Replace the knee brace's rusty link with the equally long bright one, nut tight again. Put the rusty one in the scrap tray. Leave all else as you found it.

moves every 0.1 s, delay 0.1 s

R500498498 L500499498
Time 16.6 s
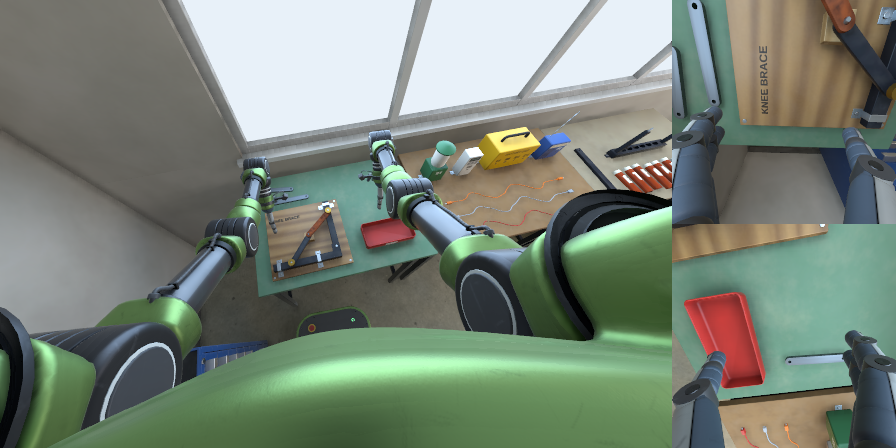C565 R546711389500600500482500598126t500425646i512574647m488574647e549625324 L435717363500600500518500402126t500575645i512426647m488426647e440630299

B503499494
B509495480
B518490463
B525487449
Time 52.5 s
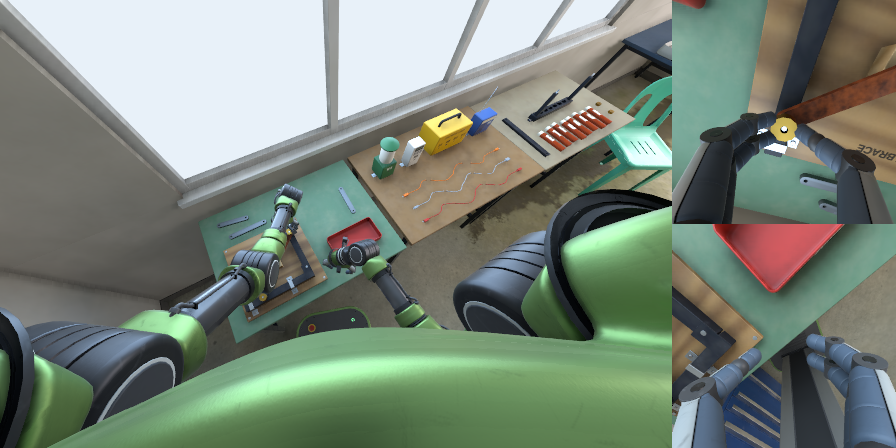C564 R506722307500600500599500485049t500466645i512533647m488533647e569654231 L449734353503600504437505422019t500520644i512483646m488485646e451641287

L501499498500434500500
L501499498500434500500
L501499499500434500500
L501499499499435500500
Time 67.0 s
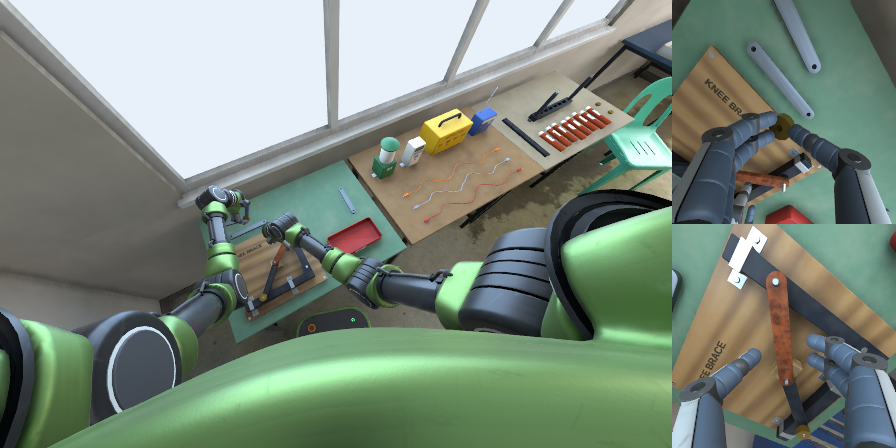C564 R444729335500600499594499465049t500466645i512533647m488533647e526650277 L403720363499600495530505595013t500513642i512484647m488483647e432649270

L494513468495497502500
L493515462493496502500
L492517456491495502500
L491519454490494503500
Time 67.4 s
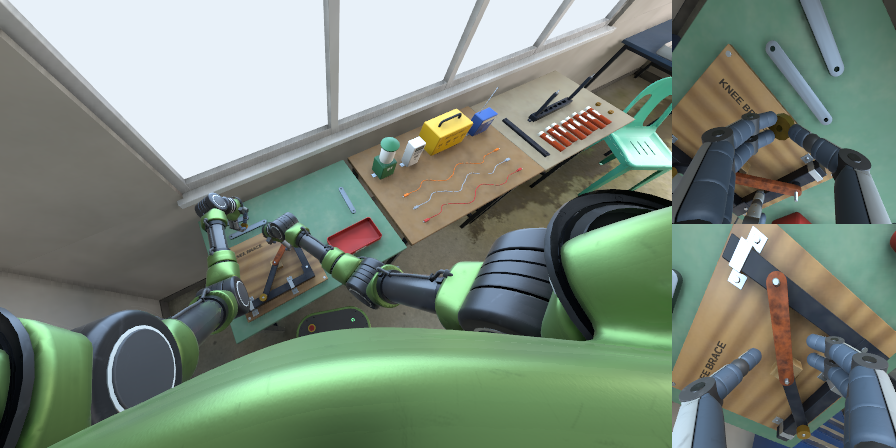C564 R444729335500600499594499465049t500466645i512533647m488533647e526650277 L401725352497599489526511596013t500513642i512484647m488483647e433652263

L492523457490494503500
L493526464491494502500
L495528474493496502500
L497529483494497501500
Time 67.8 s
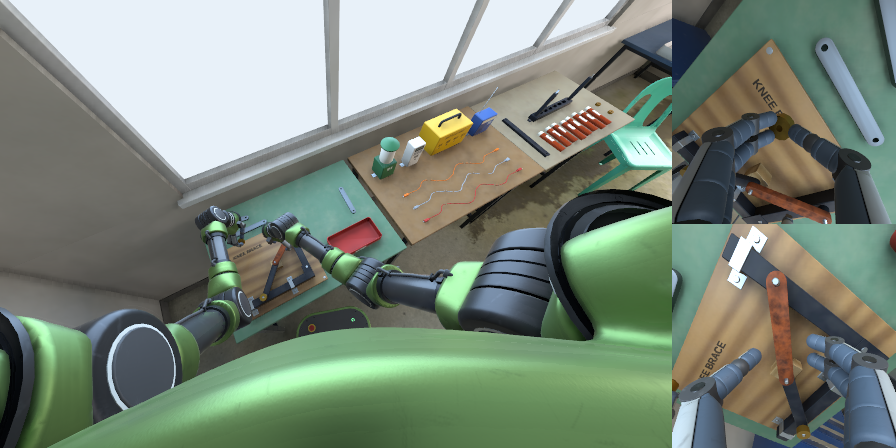C564 R444729335500600499594499465049t500466645i512533647m488533647e526650277 L397734338496597478518523596013t500513642i512484647m488483647e434654259

L500526491496498501500
L500521496
L501515498
L501511499
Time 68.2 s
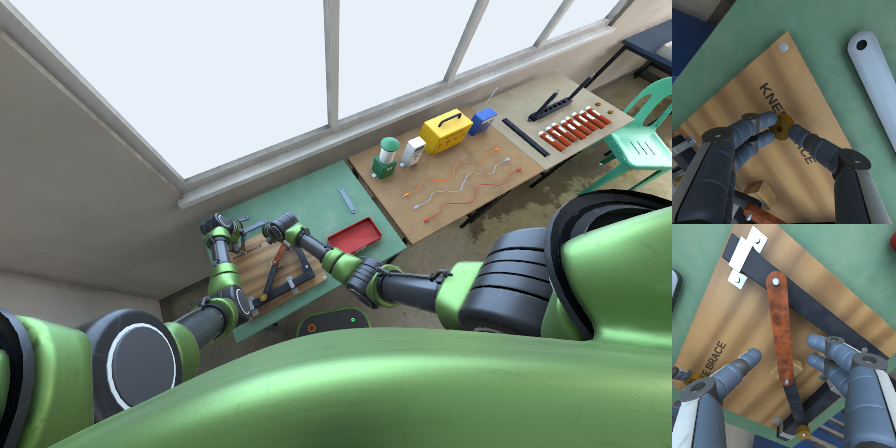C564 R444729335500600499594499465049t500466645i512533647m488533647e526650277 L397743335496596473516527595013t500513642i512484647m488483647e433653261

L501508499
L501505499
L501503499
hold
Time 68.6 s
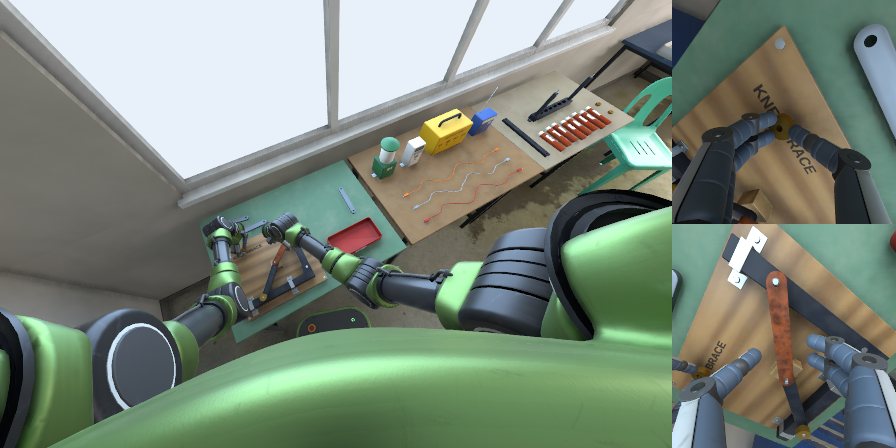C564 R444729335500600499594499465049t500466645i512533647m488533647e526650277 L397746335496596473516527595013t500513642i512484647m488483647e432652263

L501501499
hold
hold
Lt500485494i500519492m500518492
Lt500497499i500507496m500507496
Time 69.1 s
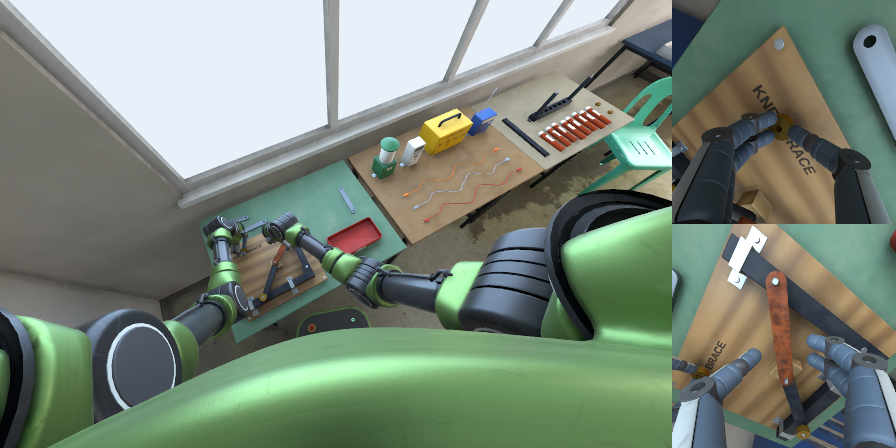C564 R444729335500600499594499465049t500466645i512533647m488533647e526650277 L396746335495596473516527595013t500513641i512484647m488482647e432652263

Lt500511503i500493499m500494499
Lt500516504i500489499m500490499
Lt500517504i500487500m500488500
Lt500510502m500492501
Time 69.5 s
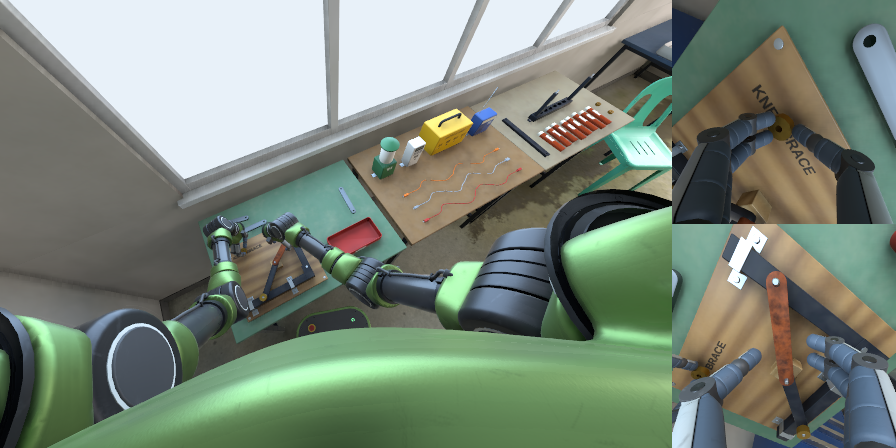C564 R444729335500600499594499465049t500466645i512533647m488533647e526650277 L397746335496596473516527595029t500523644i512477646m488477646e432652263

Lt500507501i500496500m500497500
Lt500506501i500500501
L502501499502502500500t500506501i500501500
L501501498506504499500t500507501
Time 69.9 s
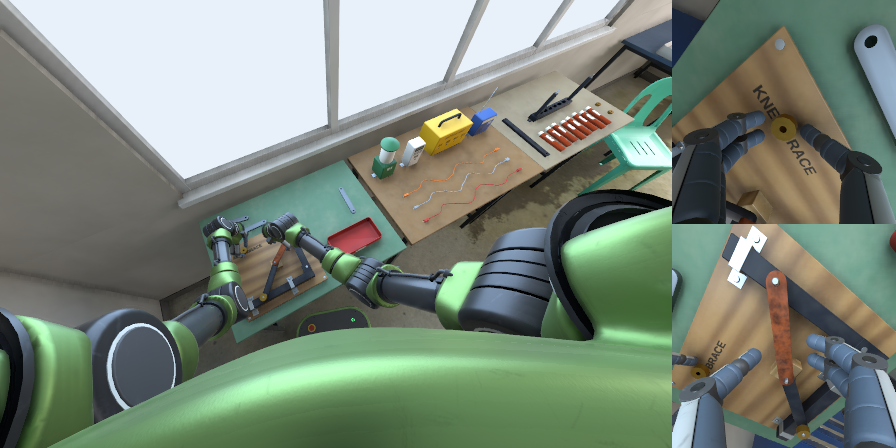C564 R444729335500600500594499465049t500466645i512533647m488533647e526650277 L396746335495596473516527595038t500527645i512471647m488472646e432652263

L501502497510507498500
L501502496512509497500
L501502495513509497500t500506501
L501502495513509497500t500505501
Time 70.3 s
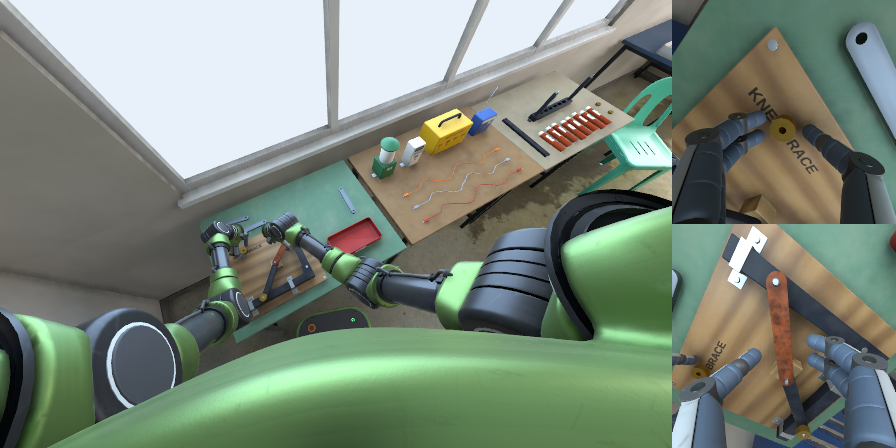C564 R444729335500600499594499465049t500466645i512533647m488533647e526650277 L396746335496599485525516596042t500530645i512472646m488472646e434654256

L501502496510507497500t500503501
L501501498506505498500t500501501
Lt500499501
hold
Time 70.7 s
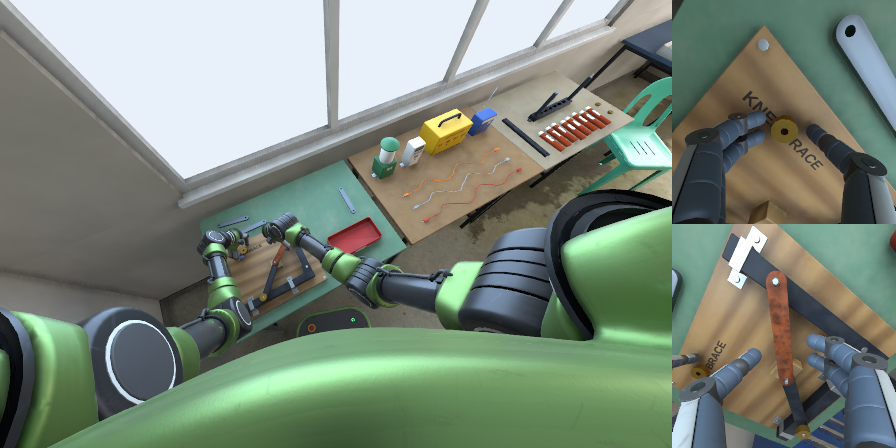C564 R444729335500600499594499465049t500466645i512533647m488533647e526650277 L396747334498600496532504595044t500533646i512472646m488472646e434655253

Lt500498500
Lt500498500
Lt500493499i500505500m500504500
hold
Lt500493499
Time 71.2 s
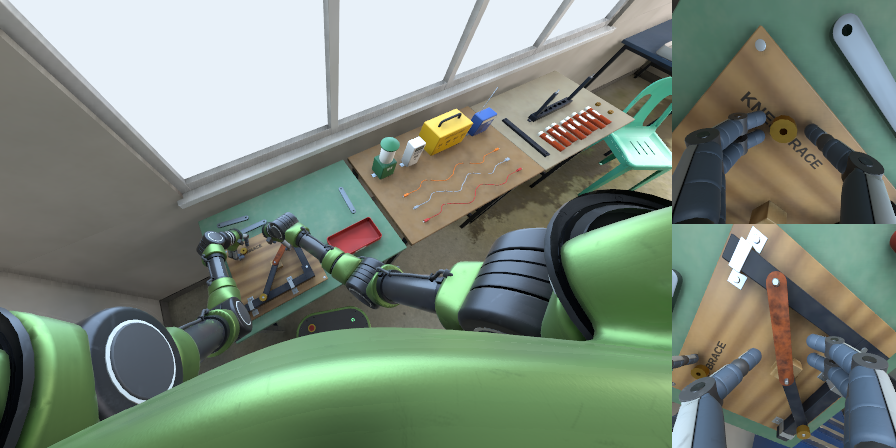C564 R444729335500600499594499465049t500466645i512533647m488533647e526650277 L397747334499600496533504594039t500529646i512474646m488473646e434655253

Lt500494499i500504500m500504500
Lt500495500i500504500m500504500
Lt500495500i500504500
Lt500496500i500504500m500504500
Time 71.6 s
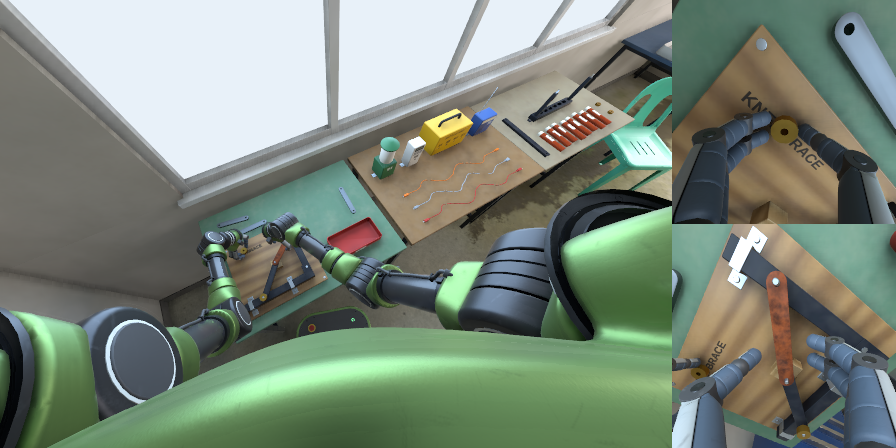C564 R444729335500600499594499465049t500466645i512533647m488533647e526650277 L397747334499600496533504594027t500522645i512479646m488478646e434655253

Lt500495500i500504500m500504500
Lt500501500i500504500
Lt500496498i500503499
Lt500486494i500510496m500510496
Lt500476489i500516493m500516494
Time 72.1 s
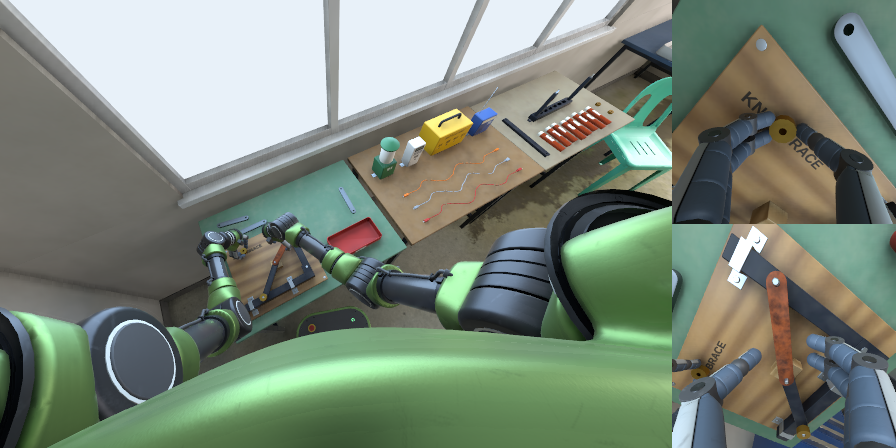C564 R444729335500600499594499465049t500466645i512533647m488533647e526650277 L397747334499600496533504594022t500520645i512482646m488480646e434655253

L501495499t500475488i500518492m500519492
L501488499i500518493
L502479500t500477490
L502470503t500478490i500519492
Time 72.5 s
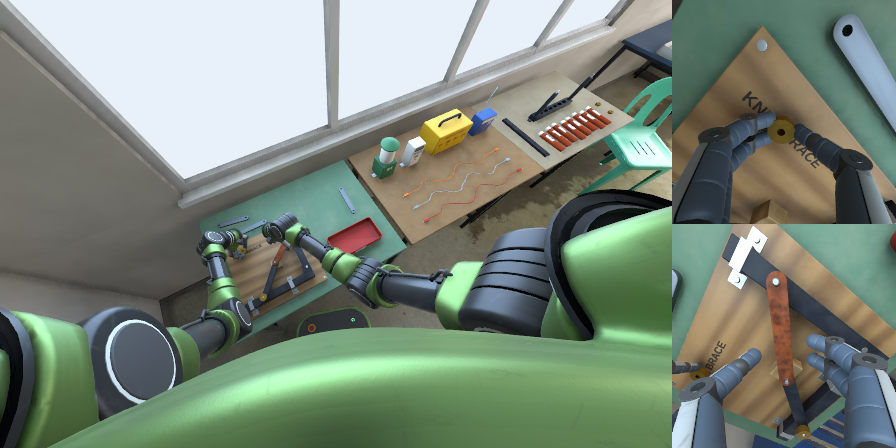C564 R444729335500600499594499465049t500466645i512533647m488533647e526650277 L397745334499600496533504594018t500517644i512483646m488481646e435655252

L504463511500499500500m500519492
L506460523
L509463536
L511468545499498500500
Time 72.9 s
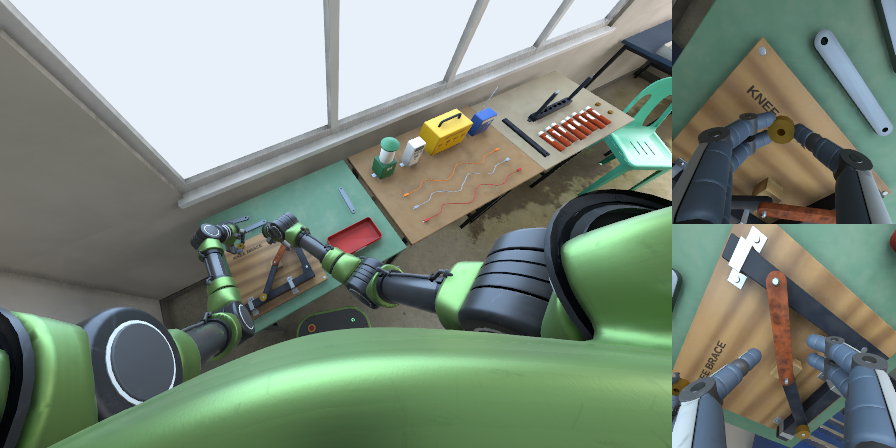C564 R444729335500600499594499465049t500466645i512533647m488533647e526650277 L398733339499600496532504595018t500517644i512483646m488481646e436655253

L512474548
L512478546
L511481540500499500500
L510483533
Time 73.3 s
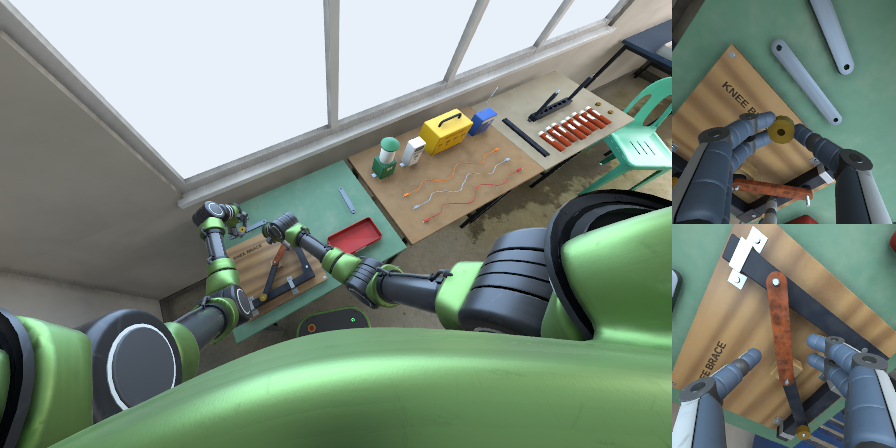C564 R444729335500600499594499465049t500466645i512533647m488533647e526650277 L401724355499600495530505595018t500517644i512483646m488481646e433651265

L507487523
L504492512
L502496504501500500500
hold
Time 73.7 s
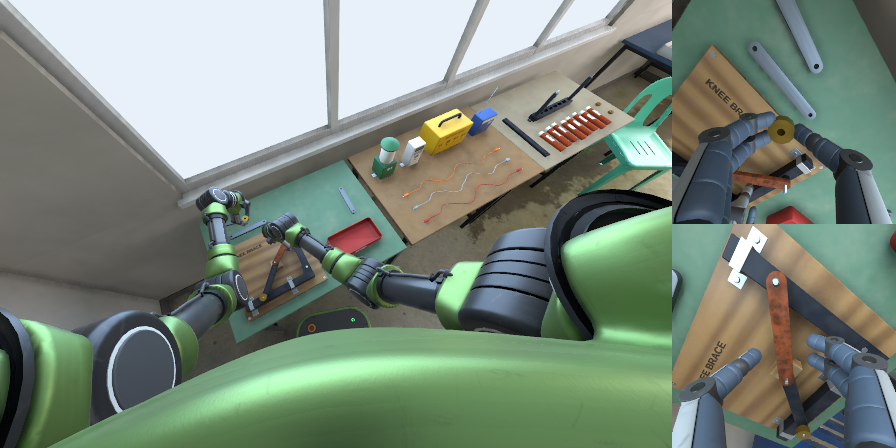C564 R444729335500600499594499465049t500466645i512533647m488533647e526650277 L403721363499600495530505595018t500517644i512483646m488481646e432649270

hold
R501507500t500504500i500496500m500496500
R500515500t500505500i500495500m500495500
R500521500i500495500m500495500
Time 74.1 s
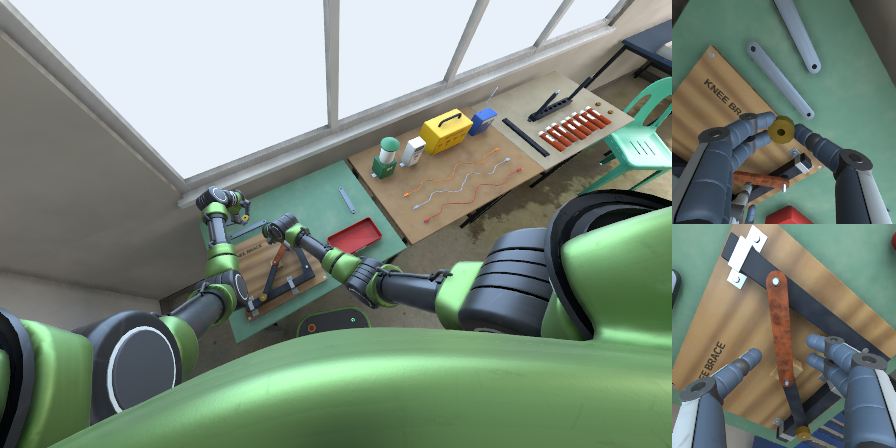C564 R444731335500600499594499465044t500469645i512530647m488530647e525649278 L403721363499600496530504595018t500517644i512483646m488481646e432649270

R501522499501500500500t500505500i500495500m500495500
R501519499t500506499i500495499m500495499
R501515499t500502500i500498500m500498500
R501509499t500507499i500494499m500494499
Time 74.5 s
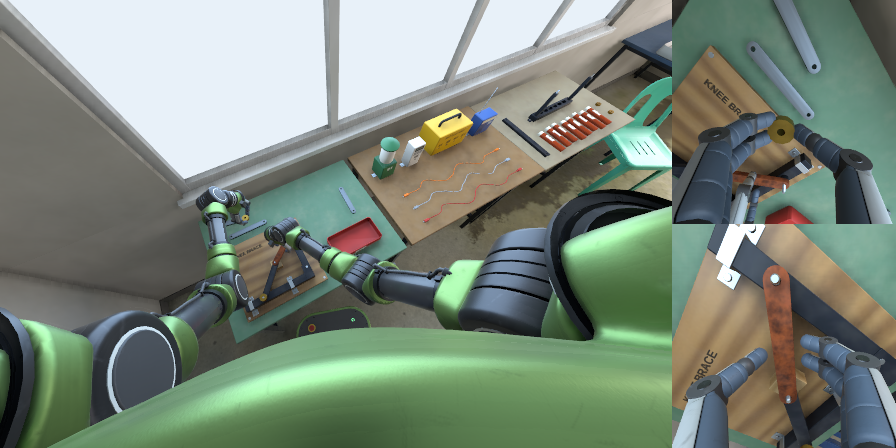C564 R444738335501600500594499465034t500474645i512525646m488525646e522648279 L403721363499600496530504595018t500517644i512483646m488481646e432649270

Rt500499500i500500501m500500501
Ri500501500m500501500
Rt500497501 Lt500479491m500520492
hold
Rt500503500i500496500m500496500
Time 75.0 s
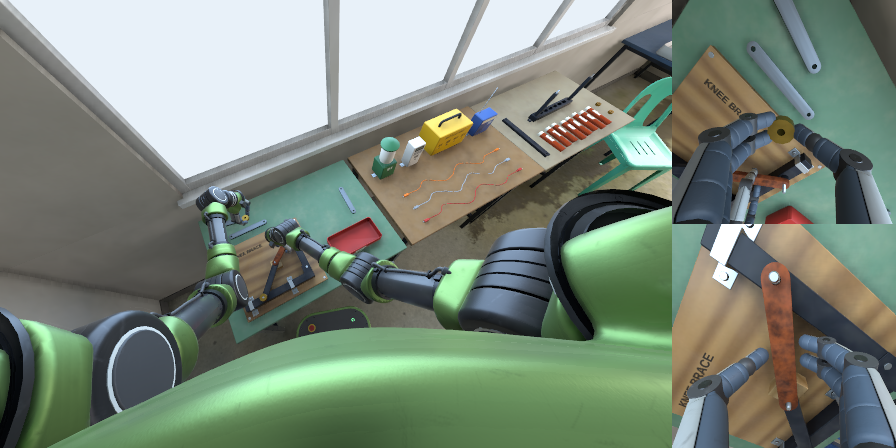C564 R443739335501600500594500465034t500474645i512525646m488525646e522648280 L403721363499600496530504595018t500517644i512483646m488481646e432649270

Rt500505500
Rt500505500
Rt500504500i500495500m500495500
Rt500505500i500495500m500495500
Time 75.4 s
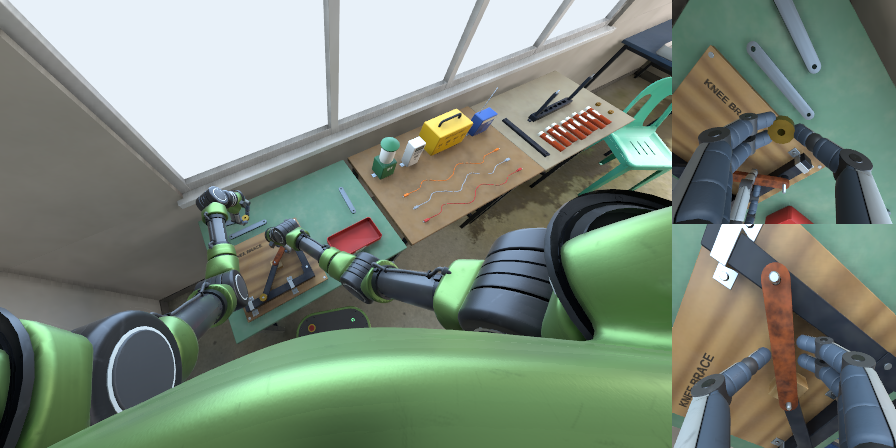C564 R443739335501600500594500465026t500478645i512521646m488521646e522648280 L403721363499600496530504595018t500517644i512483646m488481646e432649270

Rt500505500i500495500m500495500
Rt500501500i500499500m500499500
Rt500509496i500493497m500493497
Rt500519491i500485494m500485494
Rt500526487i500480492m500480492
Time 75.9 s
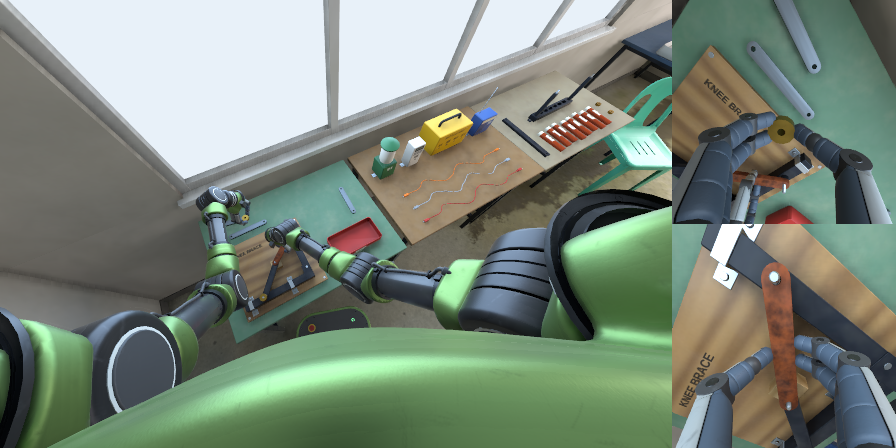C564 R444739335501600500594500465020t500481645i512518646m488518646e522648280 L403721363499600496530504595018t500517644i512483646m488481646e432649270

R501498499t500524488
R501495499i500480492m500480492
R501493499t500523489
R501490499
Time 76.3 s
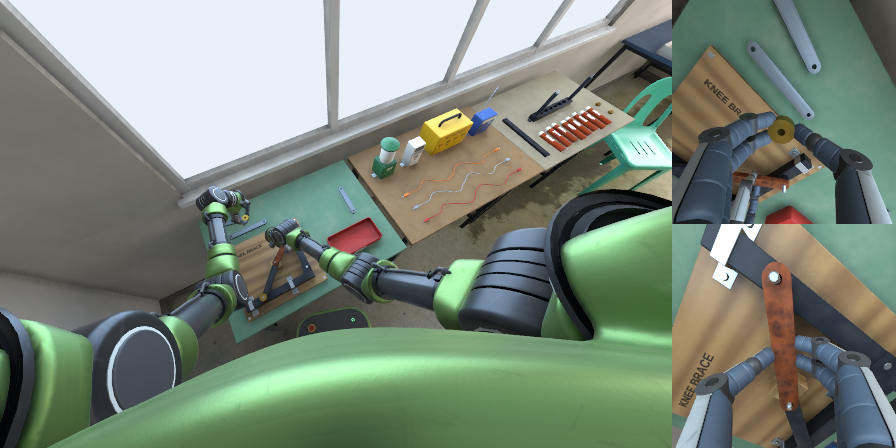C564 R444739335501600500594500465019t500482644i512518646m488518646e522648279 L403721363499600496530505595018t500517644i512483646m488481646e432649269

R501489499
R501489499
R501489499
R502487499
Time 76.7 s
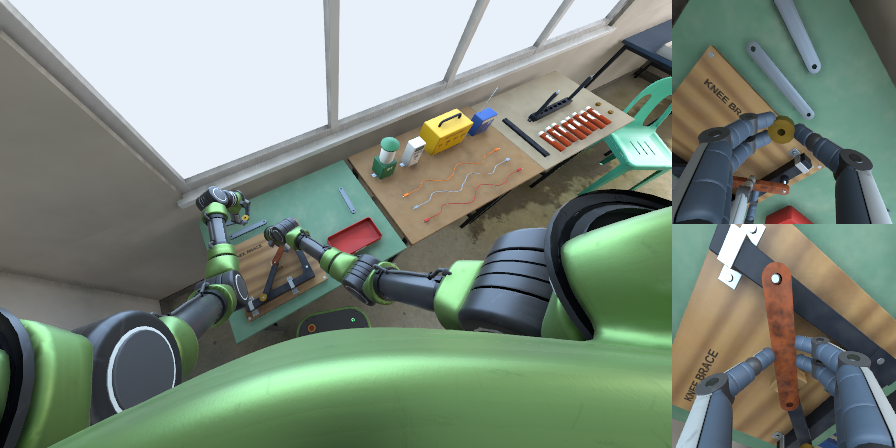C564 R444736335501600500594500465019t500482644i512518646m488518646e524649278 L403721363499600496530504595018t500517644i512483646m488481646e432649270

R501485499
R501482499
R501480500
R505477500500501500500
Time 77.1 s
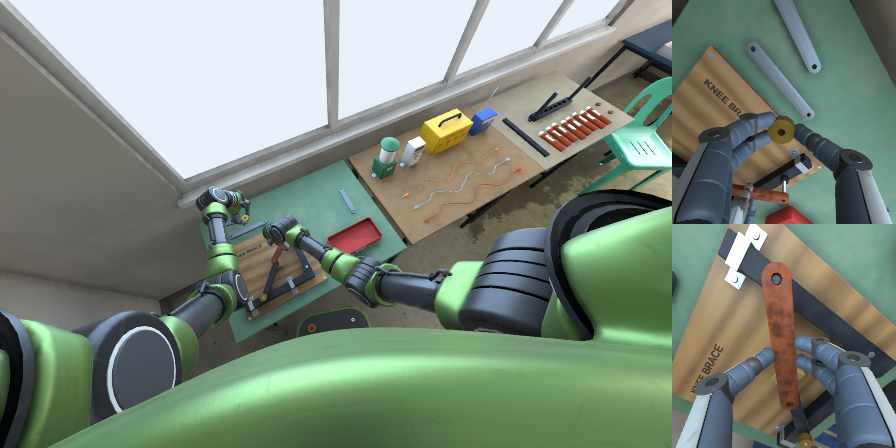C564 R444730335500600500594500465019t500482644i512518646m488518646e525650277 L403721363499600496530505595018t500517644i512483646m488481646e432649269

R510476501500502501500
R521478503500504501500
R533483505500507500500
R547490507500510500500
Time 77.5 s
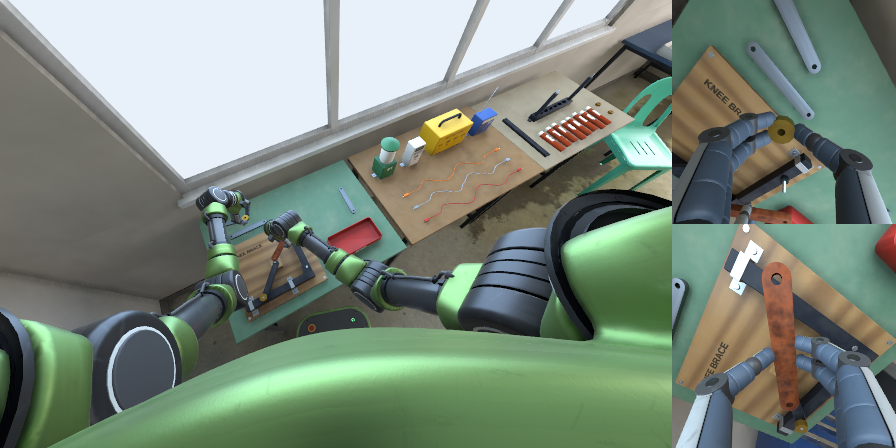C564 R450723336500600500592500461019t500482644i512518646m488518646e531652274 L404721363499600496530504595018t500517644i512483646m488481646e432649270

R556496509500512500500
R562500510500514500500 Lt500480492i500520491m500520491
R565502510500515500500
R566503510500517500500
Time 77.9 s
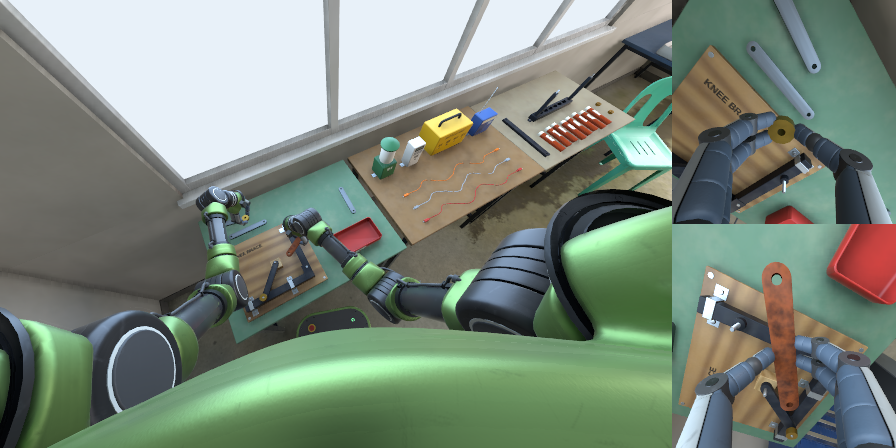C564 R469723340499600500584501446019t500482644i512518646m488518646e543656267 L403721363499600496530504595018t500518644i512484645m488482645e432649270

R566503511500517500500
R565503511500518499500 Lt500478490i500518492m500519492
R566503511500518499500
R566504510500517499500
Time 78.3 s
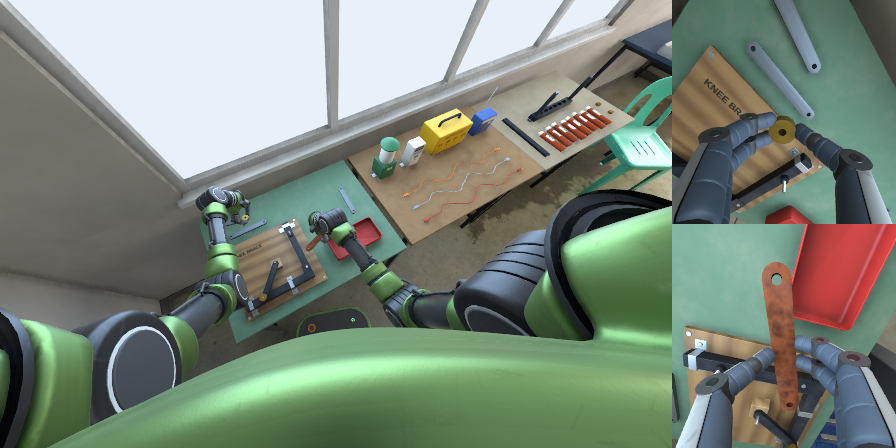C564 R492724344499600500571500430019t500482644i512518646m488518646e551657259 L403721363499600496530504595018t500518644i512484645m488482645e431649270

R565504510500516500500
R561505510500515500500
R556508509500513499500t500522490i500479491m500479491
R547512508501510499500
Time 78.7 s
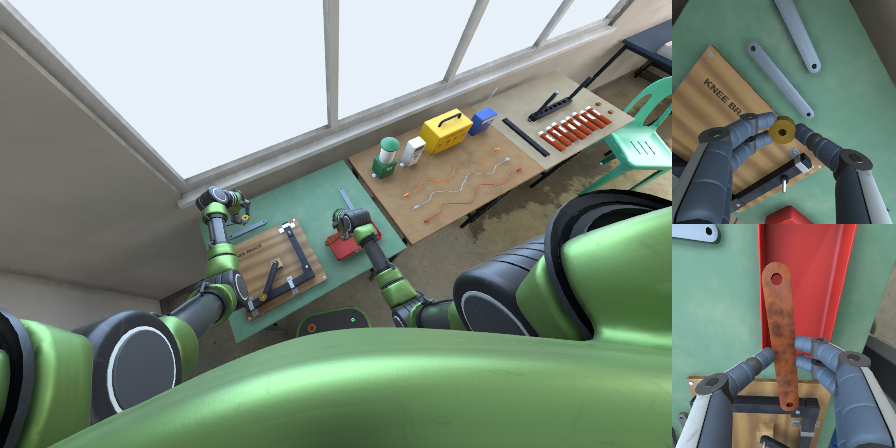C564 R514727348499600499557500418019t500482644i512518646m488518646e555658253 L403721363499600496530504595018t500518644i512484645m488482645e431649270

R538517506501508499500
R525520504500506499500
R514521501500504499500
R506514500
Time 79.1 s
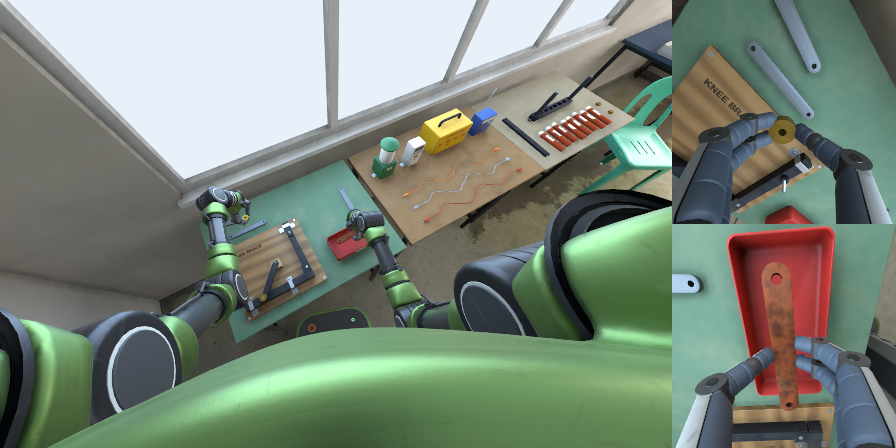C564 R524734350500600499550500413019t500482644i512518646m488518646e555658253 L403721363499600496530505595018t500518644i512484645m488482645e431649270

R502506500501501500500
hold
hold
hold
hold
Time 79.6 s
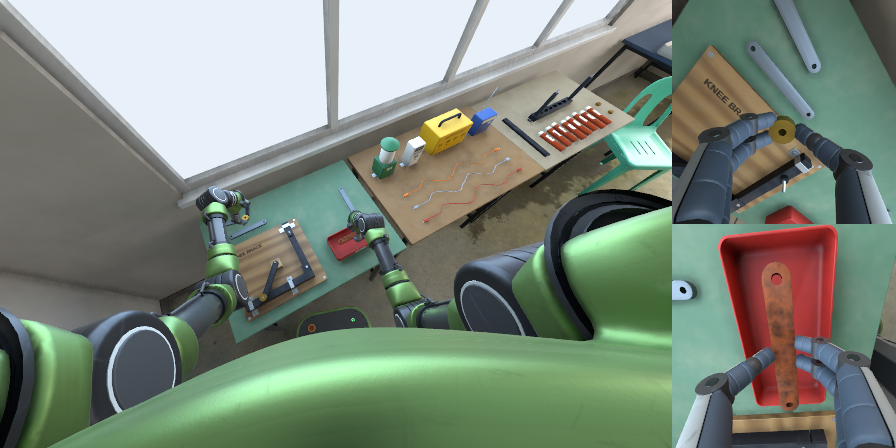C564 R524736350500600500549500413019t500482644i512518646m488518646e555658253 L403721363499600496530505595018t500518644i512484645m488482645e431649270

hold
R500499498
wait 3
R500508498
R501517498
R501526498
